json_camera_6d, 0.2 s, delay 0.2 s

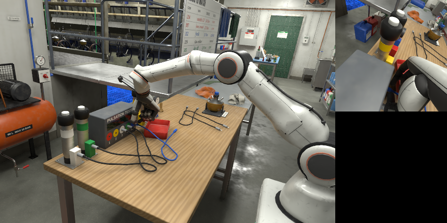R -157 65 1146, -34 91 25, 47 -6 88, 9, tips 21 45 154, 25 88 156, 9 63 94, -14 60 83, -31 58 75. Base. Camera 531, 8 -93 -35
{"arm": {"position": [-0.157, 0.065, 1.146], "rotation": [-0.811, -0.420, 0.407, 0.473, -0.062, 0.879], "gripper": 0.009, "thumb": [0.021, 0.045, 0.154], "index": [0.025, 0.088, 0.156], "middle": [0.009, 0.063, 0.094], "ring": [-0.014, 0.060, 0.083], "little": [-0.031, 0.058, 0.075]}, "base": [0.000, 0.000, 0.000]}

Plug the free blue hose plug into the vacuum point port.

{"arm": {"position": [-0.067, 0.030, 1.139], "rotation": [-0.884, -0.402, 0.240, 0.343, -0.207, 0.916], "gripper": 0.010, "thumb": [0.023, 0.045, 0.154], "index": [0.024, 0.090, 0.156], "middle": [0.009, 0.062, 0.101], "ring": [-0.014, 0.059, 0.089], "little": [-0.030, 0.054, 0.082]}, "base": [0.000, 0.000, 0.000]}
